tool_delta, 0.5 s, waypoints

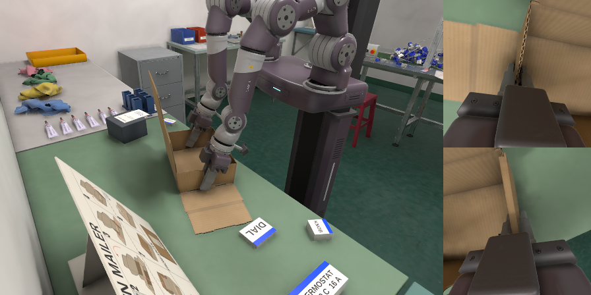R -110 515 905, -45 88 -16, -32 1 95, 14. L -40 526 669, -36 93 -12, -31 0 95, 16. Base. Camera 545, 1 51 86, 100 -2 0

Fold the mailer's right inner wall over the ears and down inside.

R491502514499500500518 L497500504500502500500 B500500500
